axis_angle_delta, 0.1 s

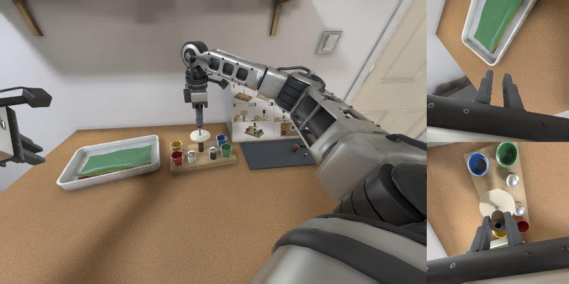R 516 -276 174, 0 0 -100, -91 42 0, 23. L 522 135 221, 50 0 -87, -87 0 -50, 18. Base. Head -35 38. Camera 110 -50 432, 64 -46 -61, -58 -81 0

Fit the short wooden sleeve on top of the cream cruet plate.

right position: 0.0 0.0 -0.3; gripper: 1.9
base: 0.0 0.0 0.0
